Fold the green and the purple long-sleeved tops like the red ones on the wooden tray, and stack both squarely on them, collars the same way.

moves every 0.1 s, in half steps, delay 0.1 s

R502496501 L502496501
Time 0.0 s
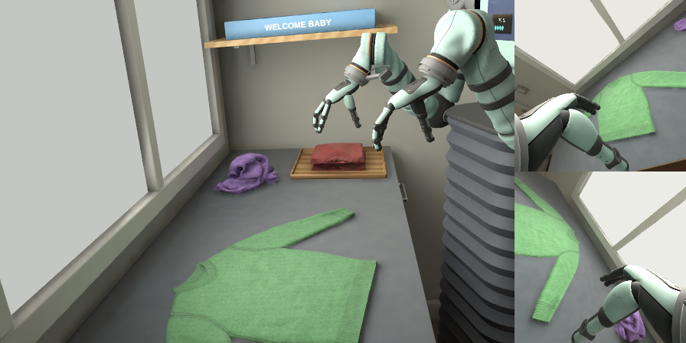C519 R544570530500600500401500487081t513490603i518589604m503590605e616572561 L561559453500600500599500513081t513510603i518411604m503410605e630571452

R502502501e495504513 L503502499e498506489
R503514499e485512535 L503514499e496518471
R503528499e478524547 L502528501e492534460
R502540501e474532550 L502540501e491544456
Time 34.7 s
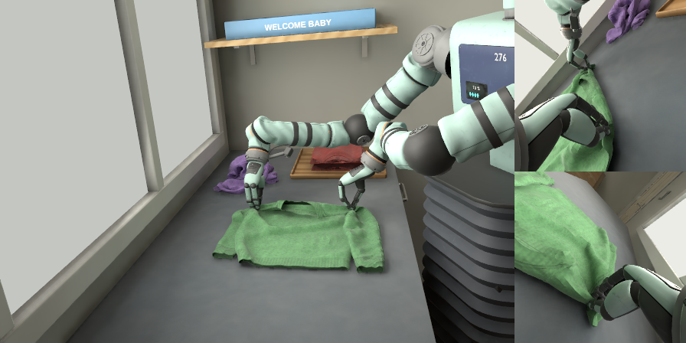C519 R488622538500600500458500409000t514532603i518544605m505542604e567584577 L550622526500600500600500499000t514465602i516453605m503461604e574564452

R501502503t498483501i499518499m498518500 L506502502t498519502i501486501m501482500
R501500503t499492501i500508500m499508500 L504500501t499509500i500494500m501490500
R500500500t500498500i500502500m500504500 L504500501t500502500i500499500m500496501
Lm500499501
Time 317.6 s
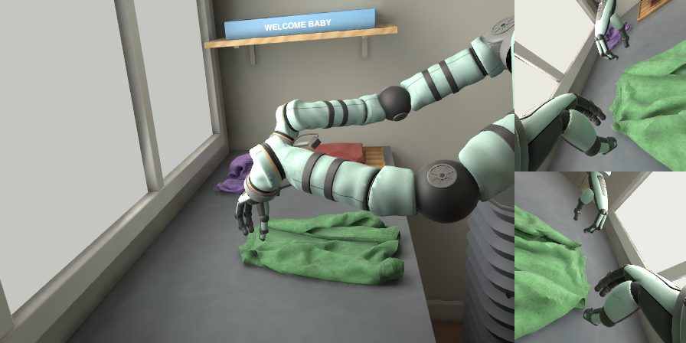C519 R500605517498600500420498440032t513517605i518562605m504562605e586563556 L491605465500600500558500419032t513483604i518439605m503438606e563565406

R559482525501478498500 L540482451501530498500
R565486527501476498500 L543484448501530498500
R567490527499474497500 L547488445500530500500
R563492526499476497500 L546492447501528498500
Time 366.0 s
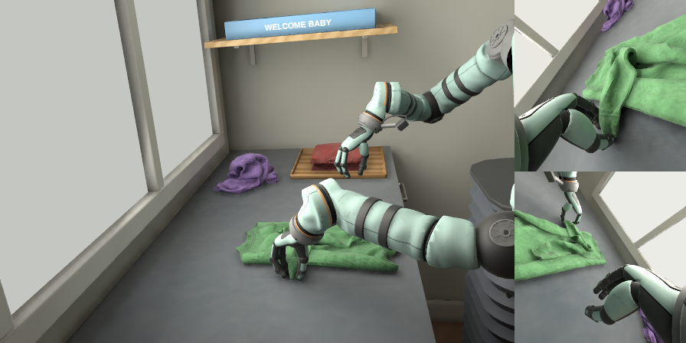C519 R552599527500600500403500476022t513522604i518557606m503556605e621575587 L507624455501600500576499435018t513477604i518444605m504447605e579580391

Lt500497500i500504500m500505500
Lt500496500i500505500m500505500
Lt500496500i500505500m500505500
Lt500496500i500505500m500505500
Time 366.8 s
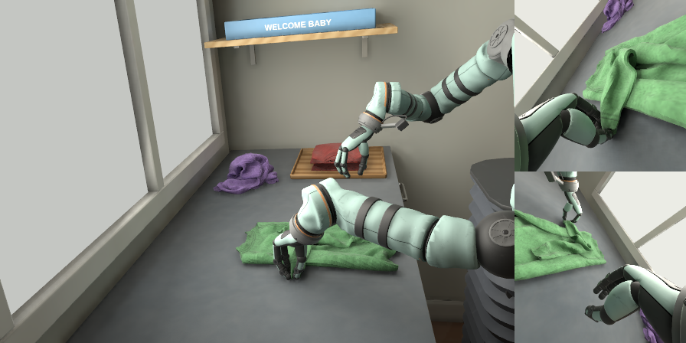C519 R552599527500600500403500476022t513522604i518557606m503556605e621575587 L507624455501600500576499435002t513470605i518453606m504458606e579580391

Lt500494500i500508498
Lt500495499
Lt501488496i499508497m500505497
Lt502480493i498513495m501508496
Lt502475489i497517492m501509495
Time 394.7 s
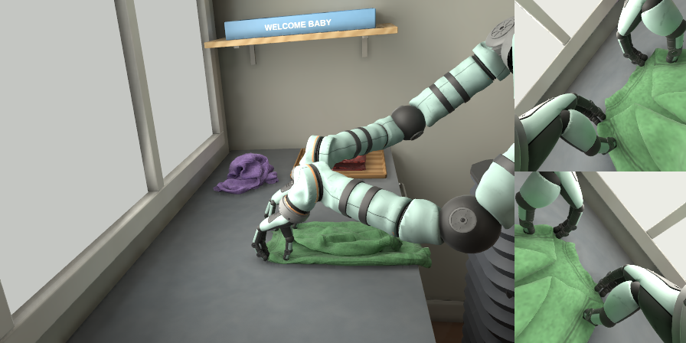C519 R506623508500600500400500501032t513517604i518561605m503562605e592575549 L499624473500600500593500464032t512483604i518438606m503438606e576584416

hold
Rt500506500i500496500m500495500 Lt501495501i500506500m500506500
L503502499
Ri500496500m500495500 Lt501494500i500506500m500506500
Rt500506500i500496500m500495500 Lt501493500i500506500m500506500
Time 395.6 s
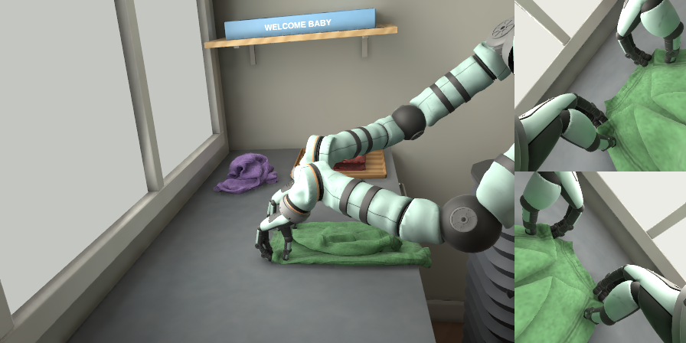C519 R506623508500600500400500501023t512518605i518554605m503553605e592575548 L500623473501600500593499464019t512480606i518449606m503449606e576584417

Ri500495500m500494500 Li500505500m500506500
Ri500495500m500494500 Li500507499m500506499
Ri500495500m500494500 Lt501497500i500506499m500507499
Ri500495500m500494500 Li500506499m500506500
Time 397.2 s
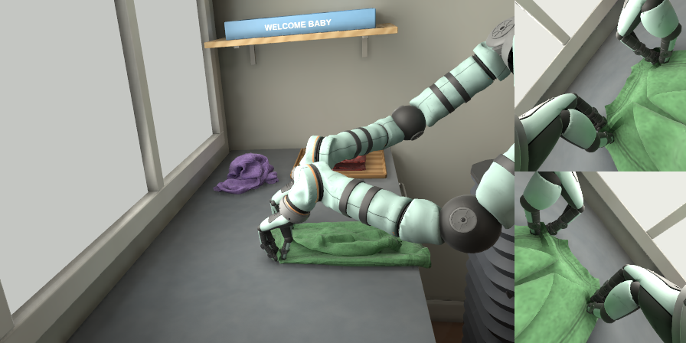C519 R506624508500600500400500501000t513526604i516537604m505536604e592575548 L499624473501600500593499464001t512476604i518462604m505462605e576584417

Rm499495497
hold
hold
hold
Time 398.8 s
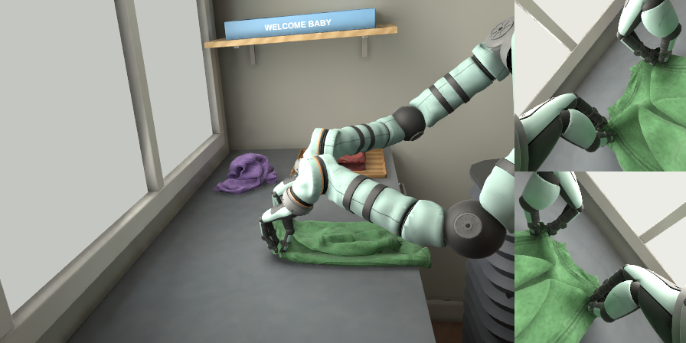C519 R507618508496600500400496502000t513527604i517538604m504536604e594576551 L500618473496600501593504464001t512475604i518462604m505462605e578585414

R504488500
L502494501
hold
L503496499501500503500
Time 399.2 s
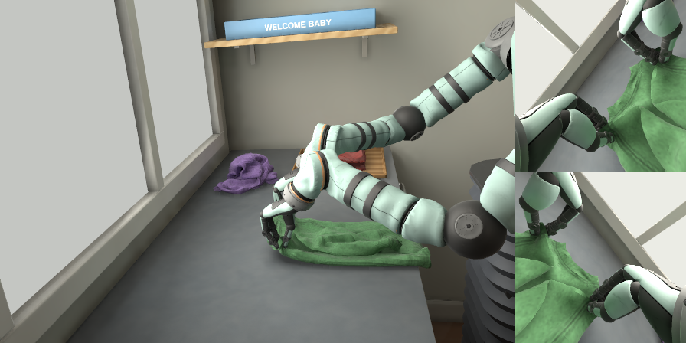C519 R508615508495600500400495502000t513527604i517538604m504536604e594576552 L501616473496600501593504464001t512475604i518462604m505462605e578585414

hold
L502498501500500500500
L502498501
hold
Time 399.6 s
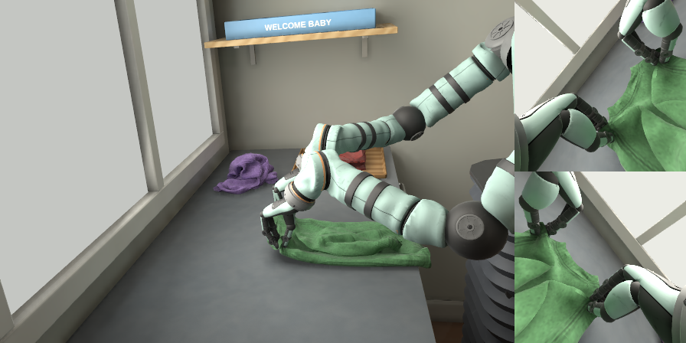C519 R508615508495600500400495502000t513527604i517538604m504536604e594576552 L501616473495600502593505464001t512475604i518462604m505462605e578585414

hold
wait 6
R503492499501500503500 L504492500
R504488500 L507488498501500503500
R511482500500498504500 L510480497502502505500
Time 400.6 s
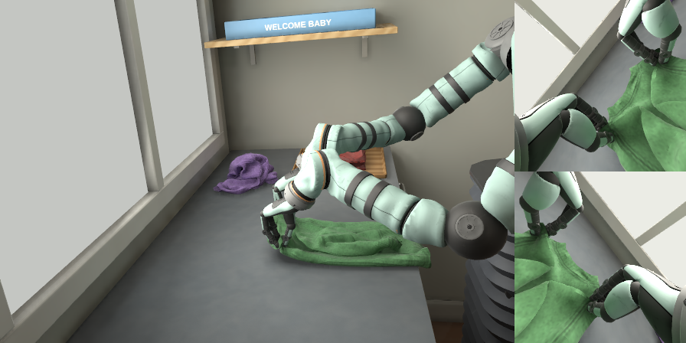C519 R508615508494600500400494502000t513527604i517538604m504536604e594576552 L501615473495600502593505464001t512475604i518462604m505462605e578585414

R516474497500496506500 L514472497502502505500
R520464497499496508500 L521466495502502507500
R525458497500496511500 L527460495503504510500
R532458495500496511500 L534458494505504510500
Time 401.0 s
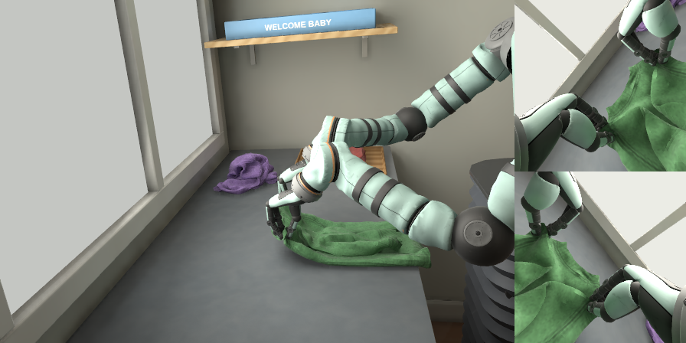C519 R511609507488599500401488499000t513527604i517538604m504536604e596578554 L504609472490599504592511463001t513475604i518462604m505462605e580587411

R537458493500496511500e516506521 L537456493505504510500
R542460490500498511500 L542458490505504510500
R545462489500498511500 L545462489505504510500
R548466491500498511500 L548466491505502510500
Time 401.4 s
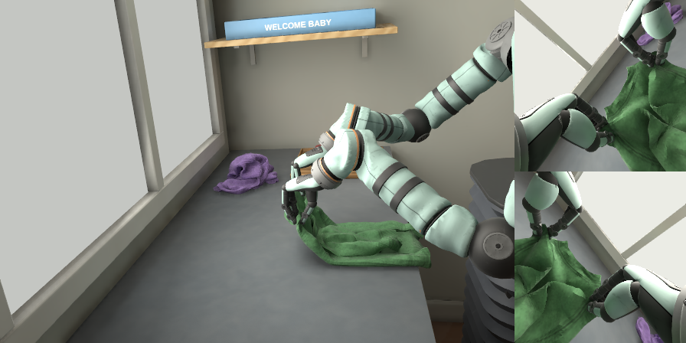C519 R519600505480598499402480497000t513527604i517538604m504536604e600580559 L512600471482598508590520461001t513475604i518462604m505462605e585590406

R551468489498496510500 L551468489505502510500e526512478
R553474490498496510500 L553472490505504508500e527512474
R556478489500498511500 L556478489503504508500e530514477
R557482490500498511500 L556482489503502510500e536514477
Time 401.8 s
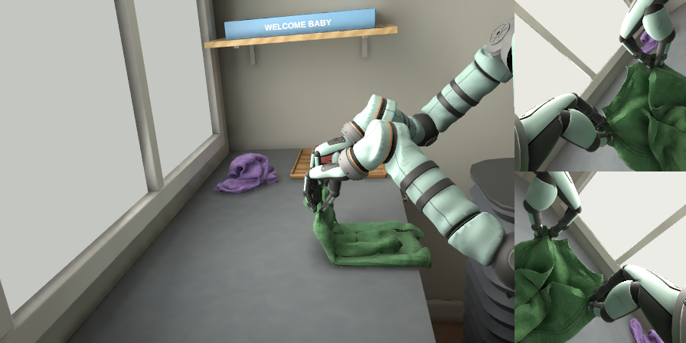C519 R530594503472596498404471495000t513527604i517537604m504536604e606584561 L523594468475596512587528459001t513475604i518462604m505462605e591593401

R557486490500498511500 L556486489505502510500
R558492488500498511500 L558492488505502508500
R558498488498496510500e532518510 L560498489505504508500
R558500488498496510500e534516513 L558500488505504510500
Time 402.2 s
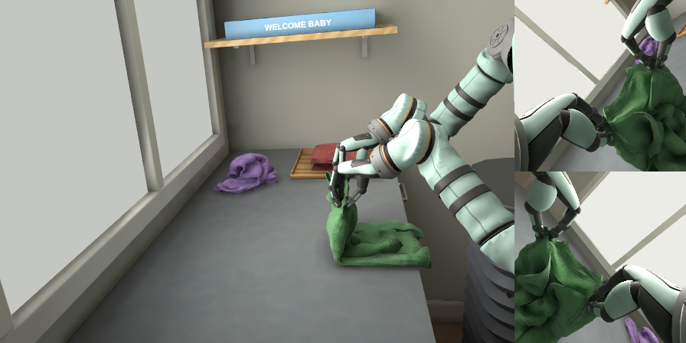C519 R542592501463593497407463493000t513527604i517537604m504536604e614589562 L536592466467593516584536459000t513475604i518462604m505462605e601597396

R558502488500498511500e537516510 L557502490505502510500
R557508490500498511500 L557508490505502508500
R556514489498496510500 L556512487505504508500
R554520488498496510500 L554520488505504510500
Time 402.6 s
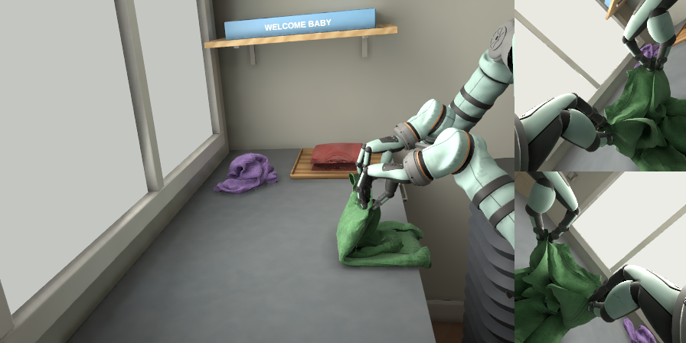C519 R555593498456589496411455491000t513527604i517537604m504536604e622593565 L548593464461590520580544459000t513475604i518461604m505462605e614599389

R553526490499496513500 L551526489505502510500
R548532491499496513500e541504522 L548532491507502511500
R543536493498498512500e535500522 L544536491507504511500
R539542493498498512500e533500521 L538542491507504511500
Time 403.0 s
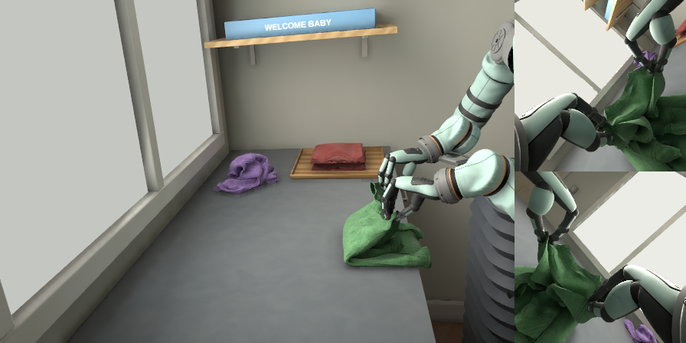C519 R565600496447585494416447489000t513527604i517537604m504536604e632595569 L559600461454585525575552459000t513475604i518461604m505462605e631597381

R534548494498496512500 L533546491507504511500
R525546497498496512500 L526544495507504511500
R516542497498496510500 L517542496505502510500e545492500
R511534500499498508500 L511536498503502508500e534496506
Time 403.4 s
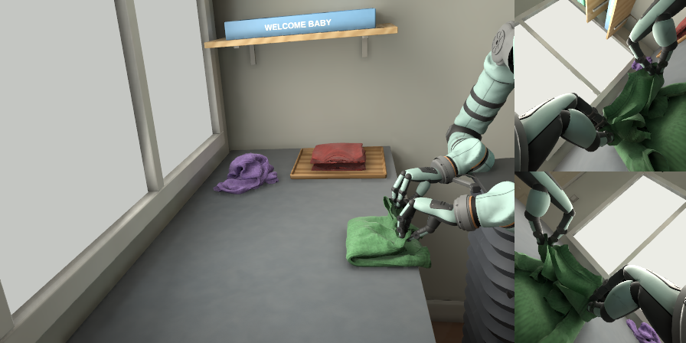C519 R571610495440579491421439489000t513527604i517537604m504536604e639595572 L565610460448580530569560460000t513475604i518461604m505462605e645594377

R506528500500498506500 L507528498504502506500
R504518500 L504518500503502503500
R503510499499500502500 L502510501
R500504500499500502500
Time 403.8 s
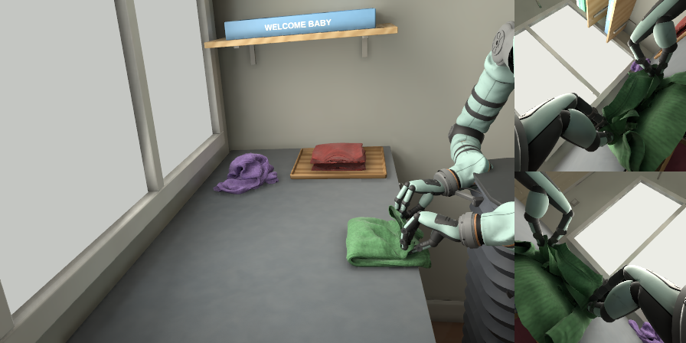C519 R572616495437577490424436488000t513527604i517537604m504536604e641595573 L566616460445577533566564460000t513475604i518461604m505462606e651594379

hold
hold
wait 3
L501496498501500503500
hold
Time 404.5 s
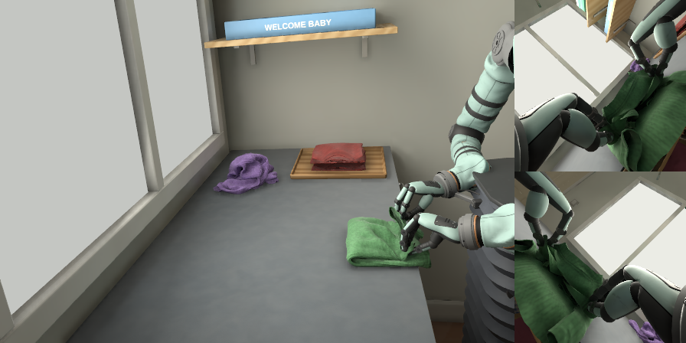C519 R572616495436577490424436488000t513527604i517537604m504536604e642595573 L566616460445577533566564460000t513475604i518461604m505462606e652594379

L500496500
hold
hold
hold
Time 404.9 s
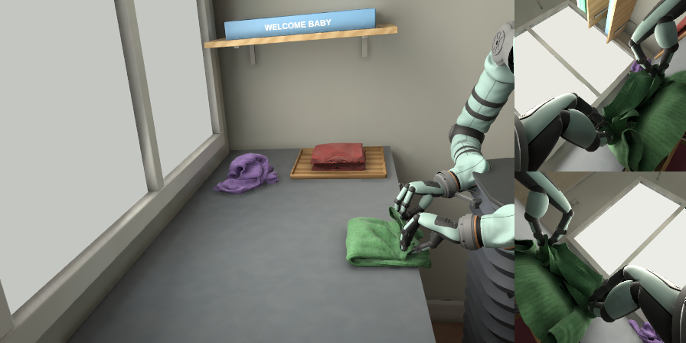C519 R572616495436577490424436488000t513527604i517537604m504536604e642595573 L565616460445577533566564461000t513475604i518461604m505462606e652594380

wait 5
R504498500499500502500 L504498500
R509498499499500504500 L507500498501500503500
R511500500500500504500 L510502497503500503500
R511504498500500504500 L511504498502500505500
R513506499498500506500 L511504498502500505500
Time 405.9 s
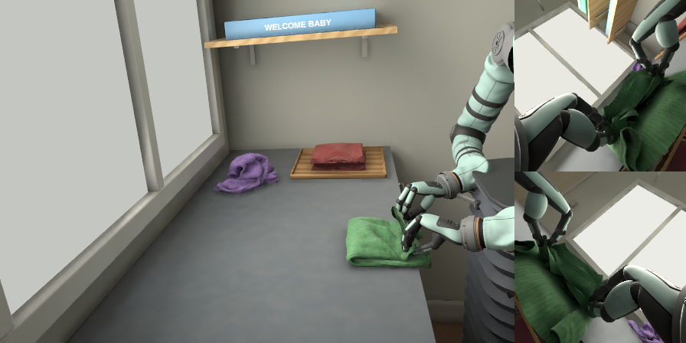C519 R573617495435575490426434488000t513527604i517537604m504536604e643595573 L567616459444575534565566461000t513475604i518461604m505462606e655593381

R513504499498500506500 L511504498502500505500
R509504499500500506500 L511504498502500505500
R507506498500500506500 L511506500503500503500
R507506498e497500501 L507506498503500503500
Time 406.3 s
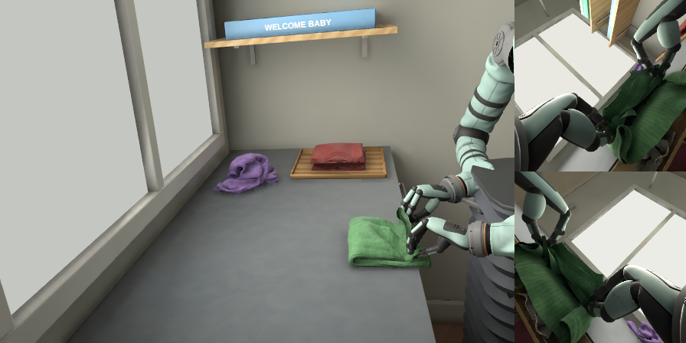C519 R575618494432572489429431489000t513527604i517537604m504536604e645596573 L569618459441573535562569462000t513475604i518461604m505462606e662593385

R507504498499500502500 L505504498
hold
hold
hold
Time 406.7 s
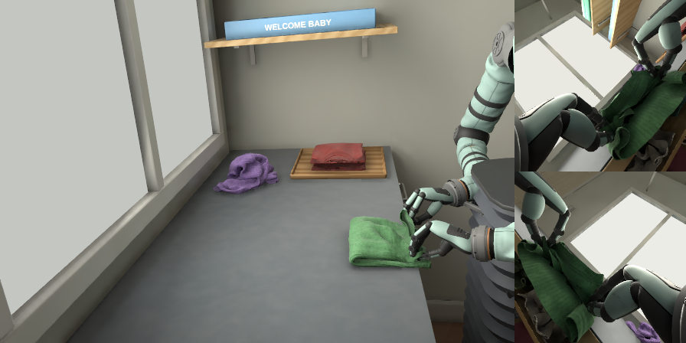C519 R577620494430571489430429489000t513527604i517538604m504536604e645596573 L570619459440571536561570463000t513475604i518461604m505462606e666593388

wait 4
Rt501516494i499492496m500498498 Lt502481494i498509496m499505497
Rt500507498i500504501m499508501 Lt501491498i500497500m499496499
Rt500497500i501518502m499515501 Lt500502500i499485501m498484500
Rt500493501i501519502m499518501 Lt499505500i498482501m499483500
Rt500491501i501517500m500515500 Lt499507501i498482500m498483500
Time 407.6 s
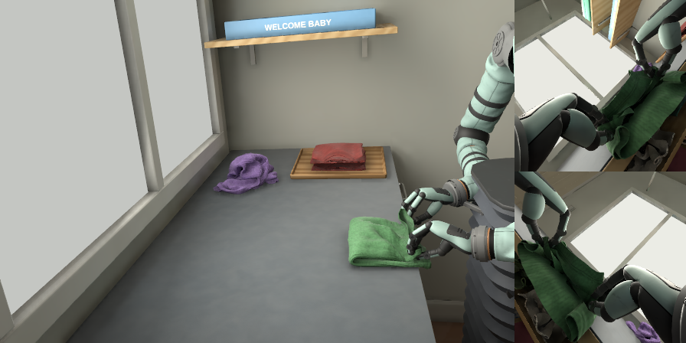C519 R577620494430571489430429489005t513528603i517547605m504545605e645596573 L570619459440571536561570463007t513473604i519454605m504453605e666593388

Rt500494501i500508500m500510501 Lt500505500i499491500m499492500
Rt500498500m500505500 Lt500502500i499497500
Ri500499500
Ri500499500 Li500501500m500501500
hold
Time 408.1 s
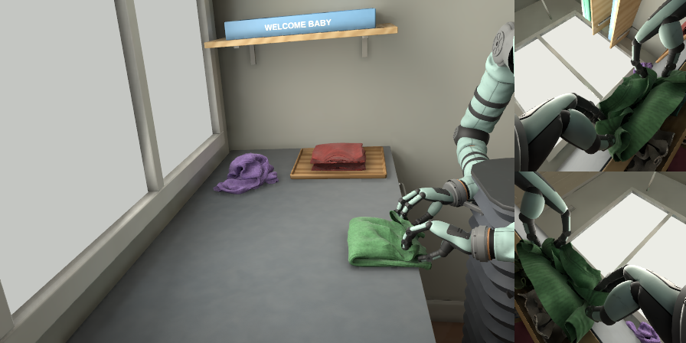C519 R577620494430571489430429489024t513521604i518558605m503558605e645596573 L570619459440571536561570463024t513479604i518442605m503443605e666593388

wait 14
R504496501 L505496498
R508492501 L508492497
R512490502 L508490495
R514490503 L511488493
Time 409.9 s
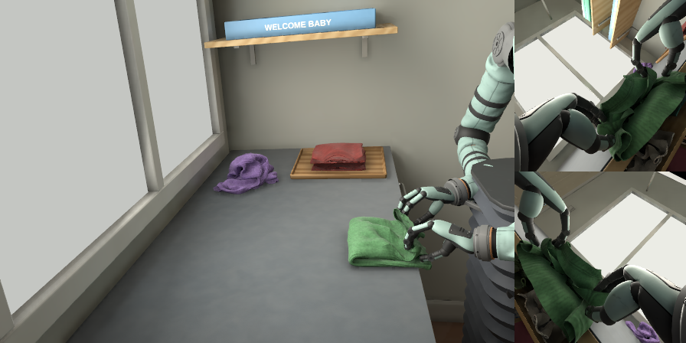C519 R578619494430571489430429489024t513521604i518558605m503558605e646596573 L571619458440571536561570463024t513479604i518442605m503443605e667592388

R514490503 L512488492
R514488503 L512490492
R512488502 L509490493
R510492502 L508492495
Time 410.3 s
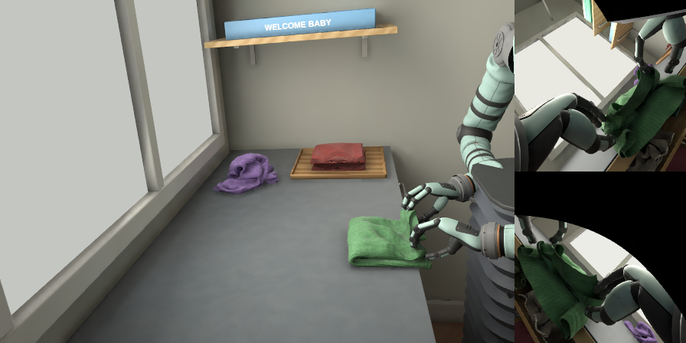C519 R580617495430571489430429489024t513521604i518558605m503558605e648595574 L573617456440571536561570463024t513479604i518442605m503443605e669590386

L505494498
hold
hold
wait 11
B497500500
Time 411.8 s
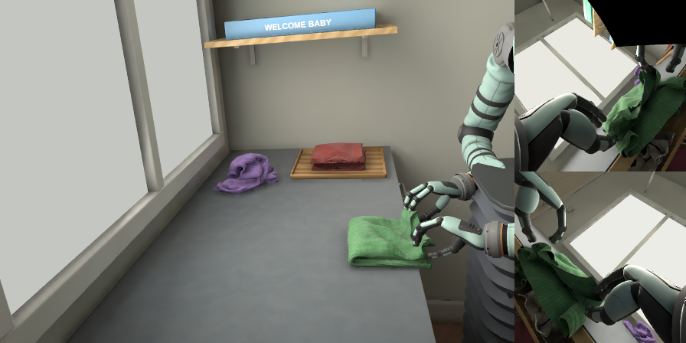C519 R581616495430571489430429489024t513521604i518558605m503558605e649595575 L574616456440571536561570463024t513479604i518442605m503443605e670589386

B487500500
R503496499 B472500500
L510494497501500503500 B458500500
B449500500
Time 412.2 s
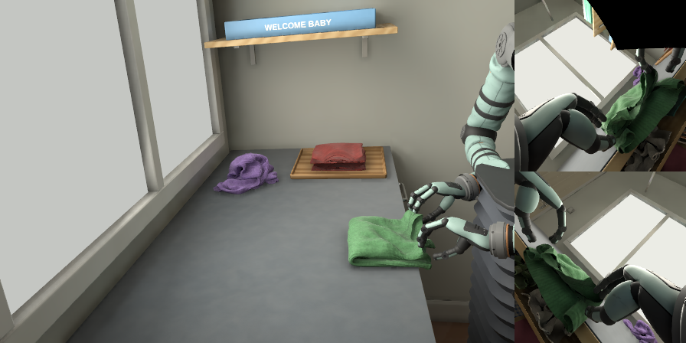C519 R585617494431571489430430489024t513521604i518558605m503558605e655595574 L578617455440572536562570463024t513479604i518442605m503443605e676589385

B445500500
B446500500
R493500502500500500500 B452500500
B463500500
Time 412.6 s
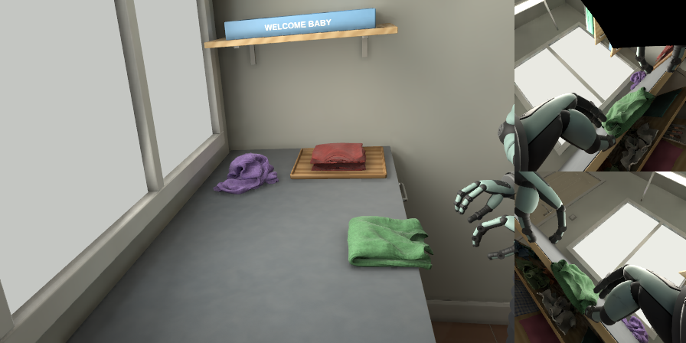C519 R611616490430570489430429489024t513521604i518558605m503558605e677595569 L604616450439571536560571464024t513479604i518442605m503443605e700589381

B476500500
hold
hold
B500500500
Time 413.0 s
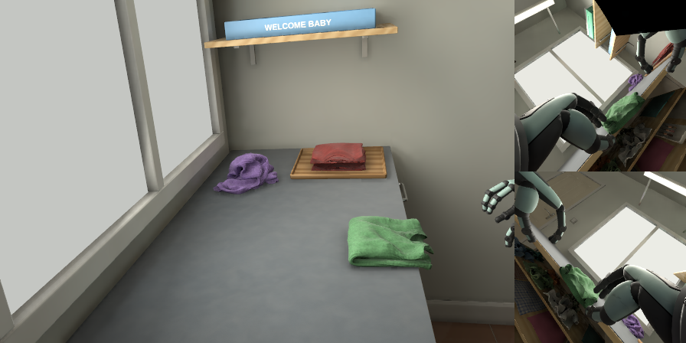C519 R622616487430570489431429489024t513521604i518558605m503558605e688595567 L615616448439570536560571464024t513479604i518442605m503443605e710590379

hold
hold
Le506500507
Le511500515
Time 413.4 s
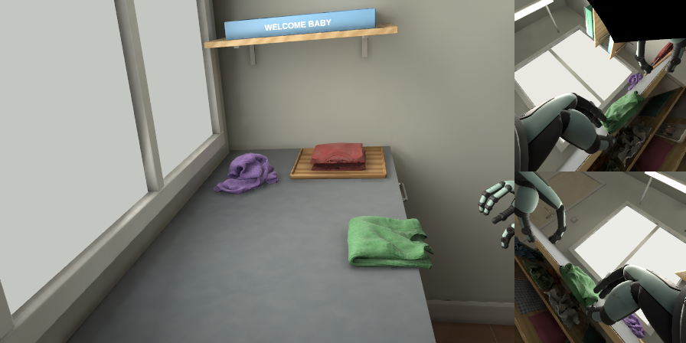C519 R621616488430571489430429489024t513521604i518558605m503558605e689595567 L614616448440571536561571464024t513479604i518442605m503443605e711589379

Le513502518
hold
Le510500514
hold
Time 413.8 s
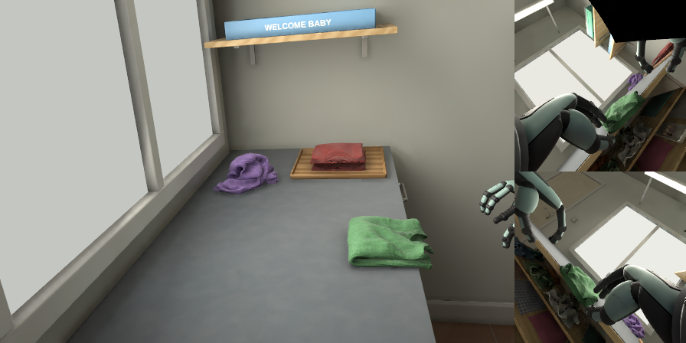C519 R621616488430571489430429489024t513521604i518558605m503558605e689595567 L614616448440571536561571464024t513479604i518442605m503443605e713590382

Le508500514
hold
Le507500511
hold
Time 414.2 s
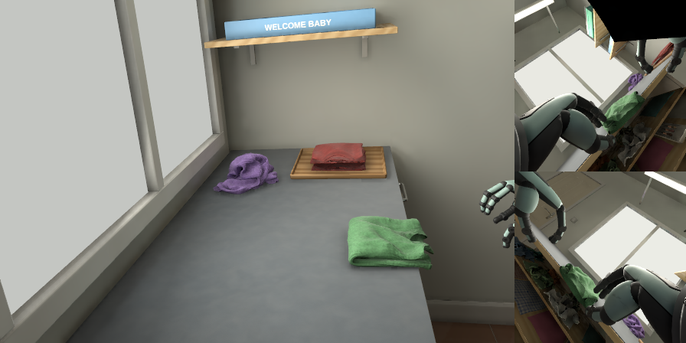C519 R621616488430570489430429489024t513521604i518558605m503558605e689595567 L614616448439571536561571464024t513479604i518442605m503443605e714590384

Rt500499500i500501500 Lt500501500i500499500m500499500e509500516
R496500500499500502500t500493500i500506500m500506500 L497500501t500506500i500494500m500493500
R489504500499502504500t500488500i500512500m500512500 L490502503503500503500t500512500i500488500m500488500
R478510500500504506500t500484500i500516500m500516500 L478506507503498508500t500516500i500484500m500484500
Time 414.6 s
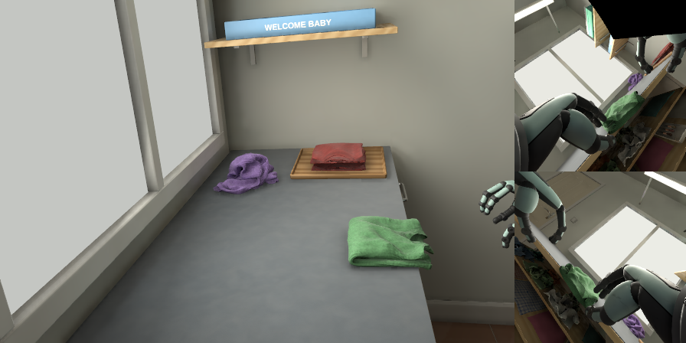C519 R621617488430570489431429489027t513520604i518559606m503559605e688595567 L614616448439571536561571464027t513480604i518441605m503441605e716590387

R465514502500506511500t500487500i500513500m500513500 L466512511507496511500t500513500m500488500
R456518503499508515500 L458516514508496512500i500493500
R454518504498508516500 L456516515508496514500
R454518504498508516500e474508477 L456516515508494514500
